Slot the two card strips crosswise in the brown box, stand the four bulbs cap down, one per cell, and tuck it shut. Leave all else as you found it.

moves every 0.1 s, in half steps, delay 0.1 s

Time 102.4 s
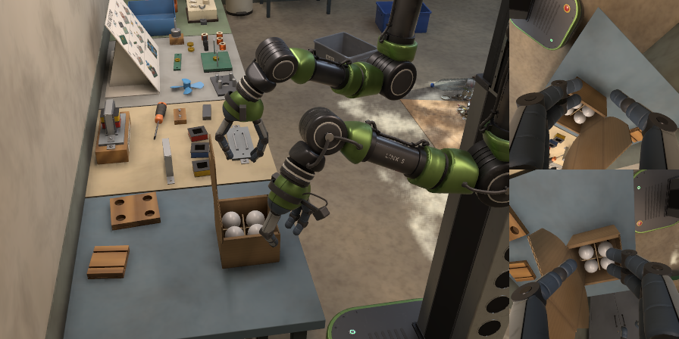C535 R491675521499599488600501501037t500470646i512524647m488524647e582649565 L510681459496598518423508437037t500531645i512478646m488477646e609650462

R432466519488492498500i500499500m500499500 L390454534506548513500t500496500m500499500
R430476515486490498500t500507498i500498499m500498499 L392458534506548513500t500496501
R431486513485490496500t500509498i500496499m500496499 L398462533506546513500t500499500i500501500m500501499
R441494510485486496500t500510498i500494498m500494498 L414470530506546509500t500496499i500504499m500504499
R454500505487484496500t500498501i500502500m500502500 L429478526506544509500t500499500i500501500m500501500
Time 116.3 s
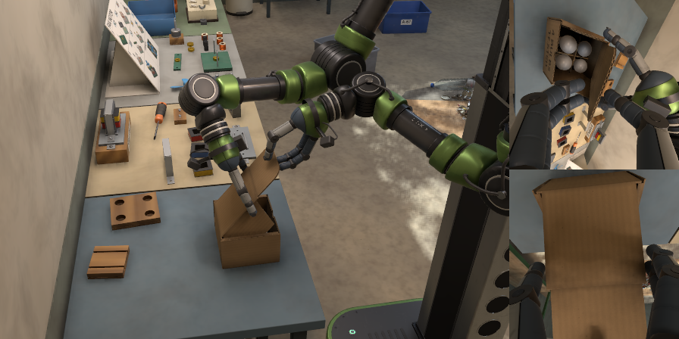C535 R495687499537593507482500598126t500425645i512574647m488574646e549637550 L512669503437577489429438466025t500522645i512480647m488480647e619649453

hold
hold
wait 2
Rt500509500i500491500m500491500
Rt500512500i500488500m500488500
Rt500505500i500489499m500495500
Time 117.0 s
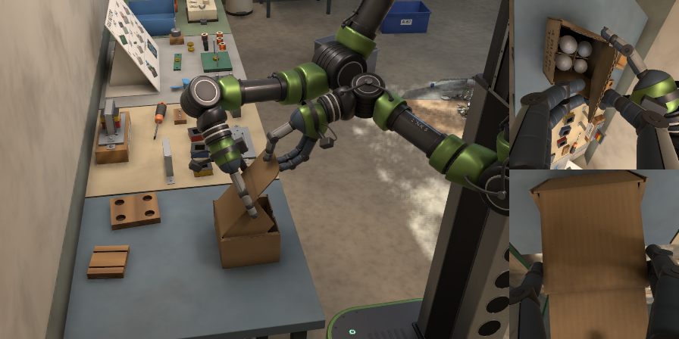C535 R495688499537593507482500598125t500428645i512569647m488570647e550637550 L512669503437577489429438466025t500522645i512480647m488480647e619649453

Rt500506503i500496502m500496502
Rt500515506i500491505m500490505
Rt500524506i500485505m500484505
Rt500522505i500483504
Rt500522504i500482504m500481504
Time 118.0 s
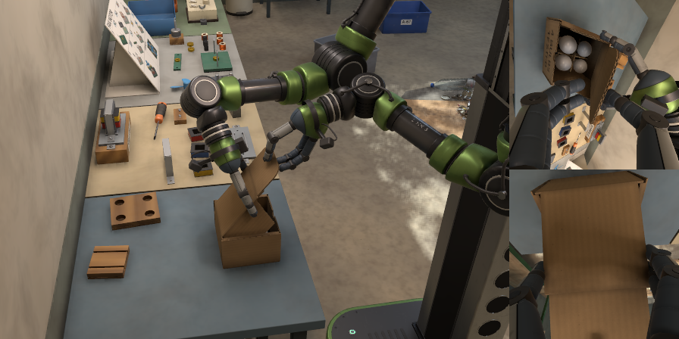C535 R495688499537593507482500598121t500431646i512569647m488569647e550637550 L512669503437577489430437466025t500522645i512480647m488480647e619649453

R506502501 L519514507
L523520506
R506502501 L529528505
R504502501500500500500 L531534505
R504502501 L531542505
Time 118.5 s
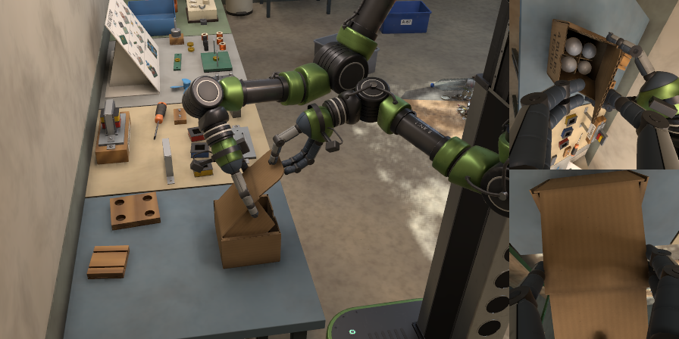C535 R496689499536593507482500598121t500431646i512569647m488569647e551637550 L516673504436576488430437466026t500523646i512480647m488480647e620649451

R504502501 L529548505
L525554504
R504500501500500502500 L519554505t500498500
R504500501 L512556502
R506502501499500504500 L506556501t500497499
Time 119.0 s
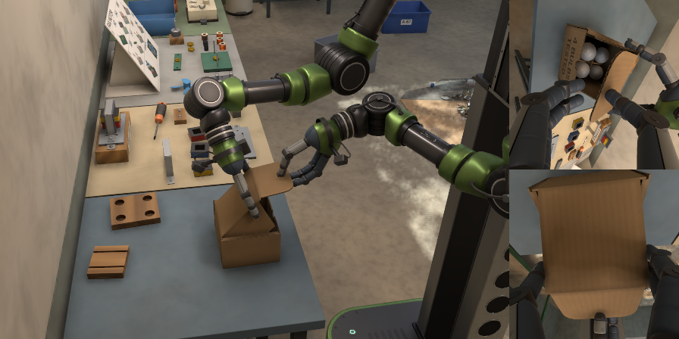C535 R497689499535593507482500598121t500431646i512569647m488569647e552638550 L520683505436576488430437466026t500523646i512480647m488480647e620648449

R506502501499500504500 L498554500
R506502501499500506500 L494552499
L488550498
R504500501499500504500 L483546497
R504502501499500504500 L477542496t500498500
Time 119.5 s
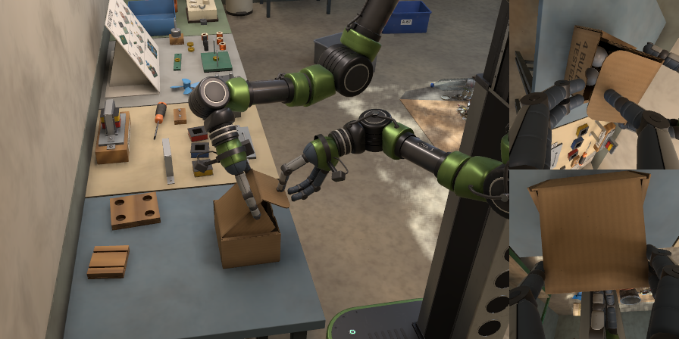C535 R497690499532595506482500598121t500431646i512569647m488569647e554639551 L519693504436576488430437466024t500521645i512480647m488480647e620649450

R506502501499500504500 L473538496
R506502501501500504500 L473532496
R506502501499500504500 L475524496
hold
L492508499t500501501
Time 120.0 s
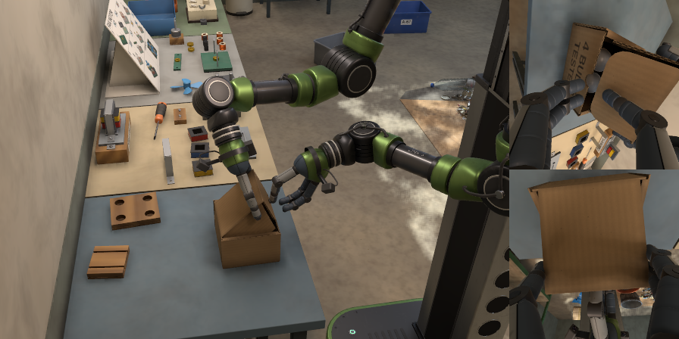C535 R498690499529596505482500598121t500431646i512569647m488569647e556640552 L514699503437576488430437466022t500519645i512480647m488480647e618649454

Lt500502501
hold
L500500500t500503501
hold
R502498502500500500500t500518504i500484503m500485503 Lt500504501
R504500501500500502500t500515504i500487503m500488503 L502500500
R506504501499500506500t500512503i500489502m500490502 L502504502t500505501
R511508502498500512500t500510503i500490502m500492502 L504508501
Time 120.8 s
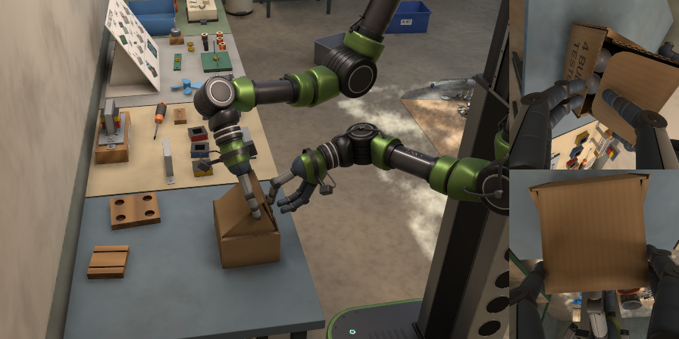C535 R498691499528596505482500598121t500430646i512569647m488569647e557641552 L513700503437576488430437466023t500520645i512480647m488480647e618649454

R515512504497500519500t500509502i500491502 L504510501t500505501
R519516503496500523500t500508503m500493502 L504512501t500505501
R519520505496500527500i500492503 L504514501
R519522503495500529500t500508503m500494502 L506516501t500505501
R519522503495500531500t500508502i500493502m500495502 L508514501
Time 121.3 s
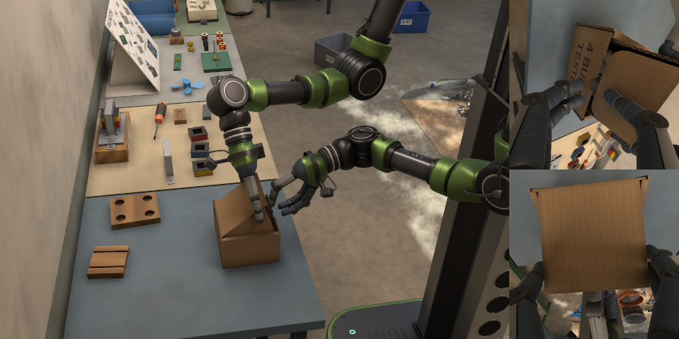C535 R500693499515599503482500598123t500429646i512569647m488569647e566645556 L514702504437576488430437466025t500522645i512480647m488480647e618649454

R519526503495500533500 L514506502
R519526503494500535500t500507502i500493502m500494502 L523496504
R517528503494500537500m500493502 L531482505t500502501
R515526504494500535500 L534474507
R511518502494500527500 L525476504t500498500
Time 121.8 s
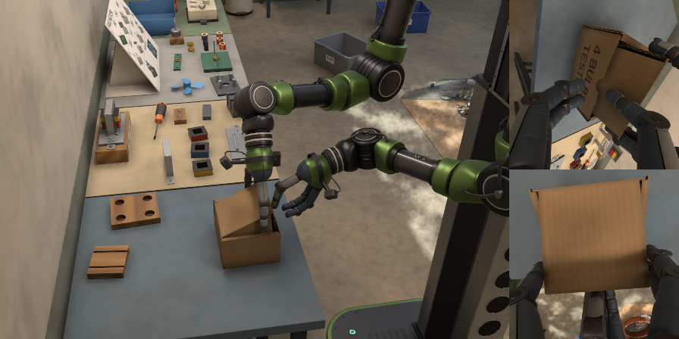C535 R502698500492600499482500598124t500429646i512569647m488570647e579648562 L518702504436576488430437466028t500525646i512480647m488480647e619649452

L515486504t500497499
R504504501m500494502
hold
hold
hold
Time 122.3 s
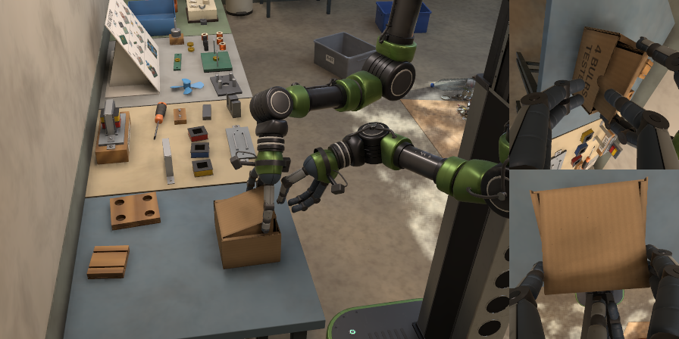C535 R503700500483598497482500598124t500429645i512569647m488570647e582649564 L520700505437576488430437466025t500522646i512480647m488480647e619649451

Rt500503501i500497501m500497501
Rt500499500i500500501m500499500
Rt500499500i500501500m500502500
Rt500498500i500502500m500503500
Rt500498500i500503500
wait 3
R500494500 L500496500
R498486500 L498492498
R492474499 L494486499
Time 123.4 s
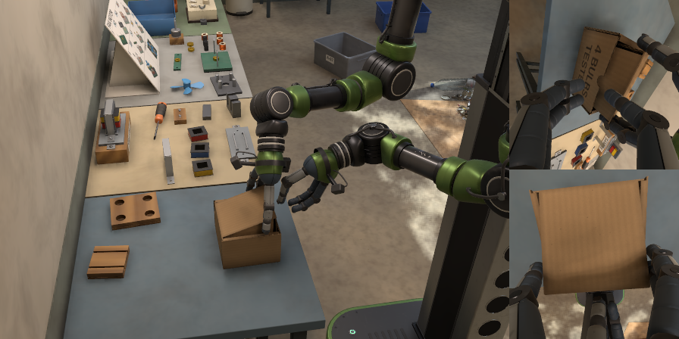C535 R503700500483598497482500598126t500425645i512574647m488574646e582649564 L520700505437576488430437466025t500522646i512480647m488480647e619649451

R482464501 L487480496
R474458502 L483474497502500500500
R464458506 L481472495
R461460506 L479474495502500498500
R457464507 L475480494501500494500
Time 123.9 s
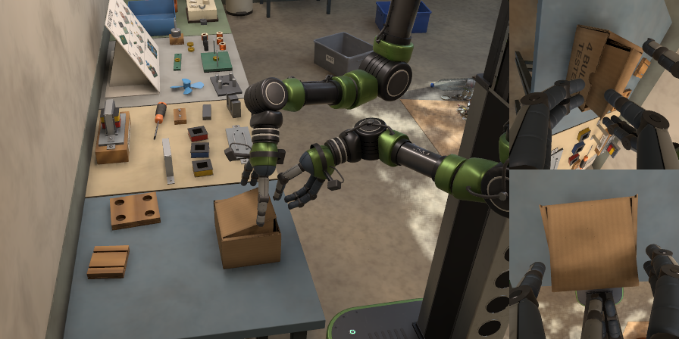C535 R498693500483598497482500598126t500425645i512574647m488574646e578648562 L517696504437577488430437466025t500522646i512480647m488480647e619649452

R457466509 L473492494502500489500
R455466509 L469504495503500483500
R459470509 L475514496505500479500
R467474507 L486522498504500477500
R478482504 L496528499504500477500
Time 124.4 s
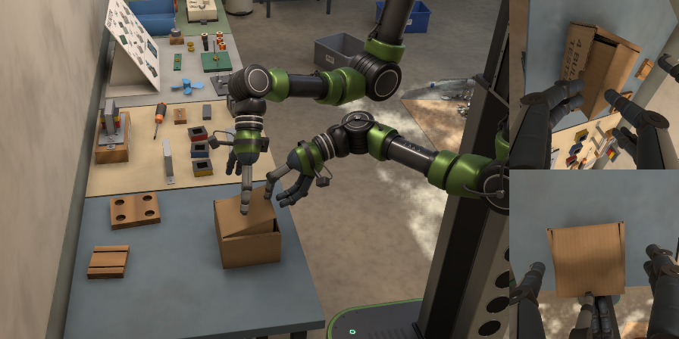C535 R489687502483599497482500598126t500425645i512574647m488574646e571647560 L512696503445583490424445465025t500522646i512480647m488480647e617649456

R488488502 L504530501505500479500
L508532501505500479500t500499500
L509534503503500479500
L508530501503500481500
L506526501503500483500
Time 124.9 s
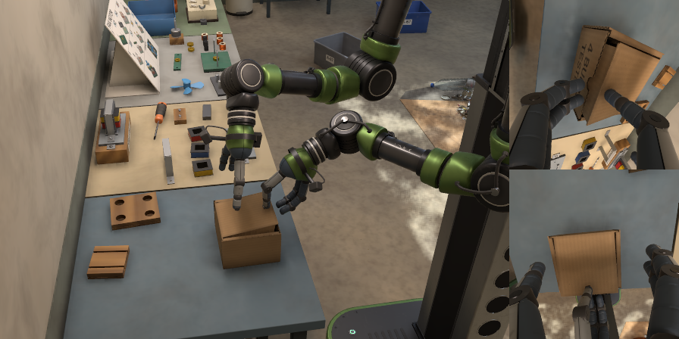C535 R487685502483598497482500598126t500425645i512574647m488574646e569646559 L512702503457590492417457463025t500522646i512480647m488480647e615650458

L506518501
hold
Lt500498500
L502502500500500498500
Lt500498499
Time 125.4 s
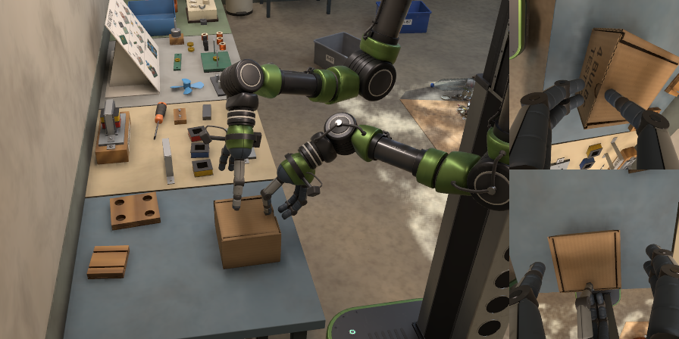C535 R487685502483598497482500598126t500425645i512574647m488574646e569646559 L513705503463592494415463463026t500523646i512480647m488480647e615650458

Lt500498499
Lt500498499
R502496502 L504496499t500507500i500492500m500492500
R501492506 L506488501t500518500i500483500m500483500
R500484512 L512474498t500519500i500484500m500484500
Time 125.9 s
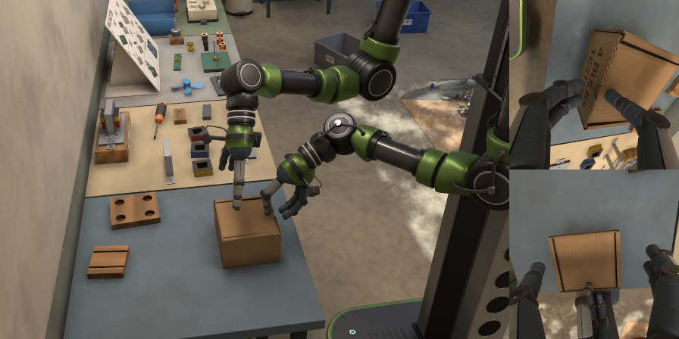C535 R487685502483598497482500598126t500425645i512574647m488573646e569646559 L513705503463593493415463463039t500529645i512473647m488473647e615650458

R499476520 L519458493t500511500
R499468529 L531442477
R497462533 L542434459
R496460535 L549430441
R495460533 L554430431
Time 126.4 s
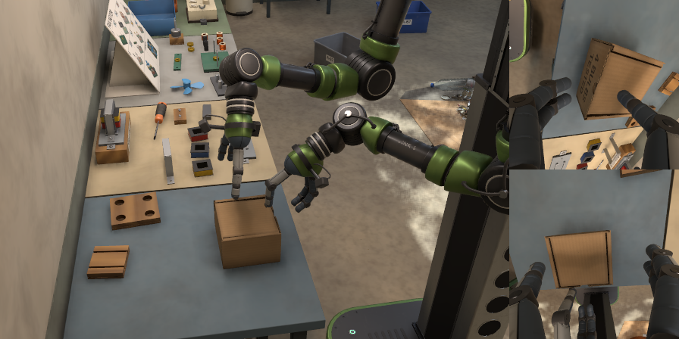C535 R486679508483598497482500598126t500425645i512574647m488573646e569646560 L519695498463593493415463463060t500540645i512463647m488463647e621649453

R497464529 L548438433
R498472523 L540450445
R499480516 L526466463
hold
hold
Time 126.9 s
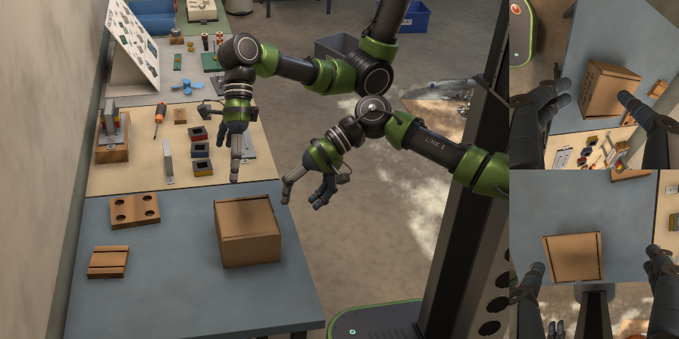C535 R485674512483598497482500598126t500425645i512574647m488573646e568646561 L526686488463593494415464463060t500540645i512463647m488462647e631646447

L504496499
hold
hold
hold
hold
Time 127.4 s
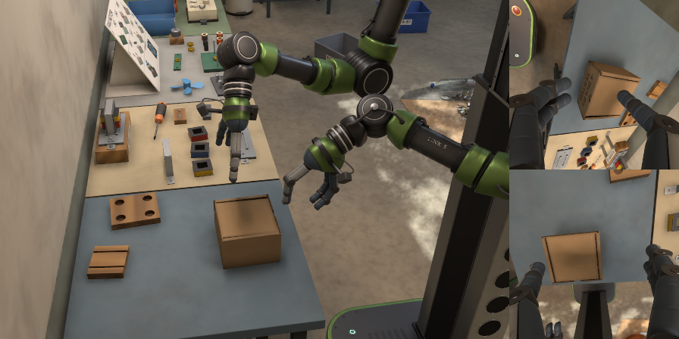C535 R485674512483598497482500598126t500425645i512574647m488573646e568646561 L526685488463593493415463463060t500540645i512463647m488462647e631646447

hold
hold
hold
hold
hold
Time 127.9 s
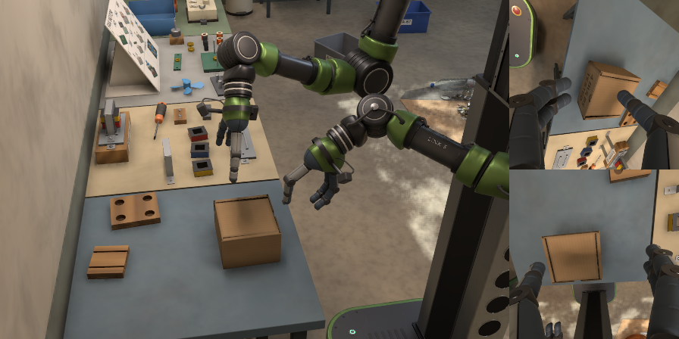C535 R485674512483598497482500598126t500425645i512574647m488573646e568646561 L526685488463593493415463463060t500540645i512463647m488462647e631646447

done
